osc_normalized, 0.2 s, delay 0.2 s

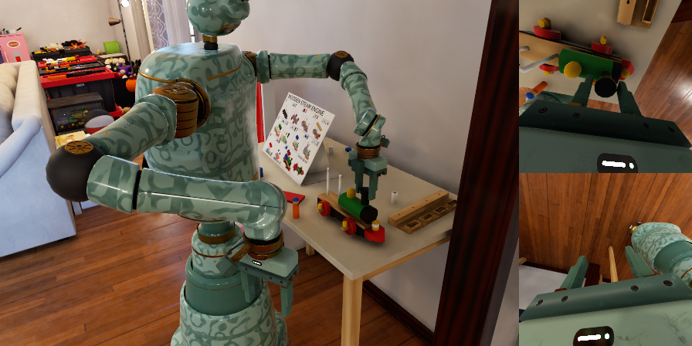R 320 -467 181, 0 0 -100, -96 26 0, 68. L 468 69 143, 0 0 -100, 71 -70 0, 44. Base. Camera 500 -999 711, -29 86 -43, 96 29 -6

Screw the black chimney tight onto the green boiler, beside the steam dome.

[0.000, 0.000, 0.000, 0.000, 0.000, 0.000, -0.24, 0.000, -0.004, 0.001, 0.001, 0.000, 0.005, 1.00, 0.000, 0.000, 0.000]
